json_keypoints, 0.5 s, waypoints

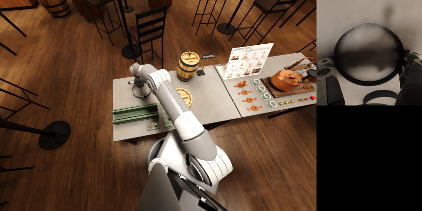R 440 613 18, 2 1 -100, 78 62 2, 152, tips 0 -106 167, 30 101 172, 0 105 169, -30 101 172. Base. Camera -6 186 917, 37 20 -91, 47 -88 0
{"arm": {"points": [437.7, 611.6, 138.0, 372.3, 559.0, 16.4, 507.1, 666.4, 19.6], "thumb": [0.0, -105.9, 167.1], "index": [30.3, 100.7, 171.7], "middle": [0.0, 104.8, 169.1], "ring": [-30.3, 100.6, 171.8]}, "base": [0.0, 0.0, 0.000]}

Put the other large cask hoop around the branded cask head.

{"arm": {"points": [437.5, 594.1, 198.2, 370.4, 540.6, 78.0, 505.1, 648.0, 78.5], "thumb": [0.0, -86.0, 176.1], "index": [30.3, 91.1, 176.0], "middle": [0.0, 92.3, 175.3], "ring": [-30.3, 89.1, 176.8]}, "base": [-0.2, 0.0, 0.000]}
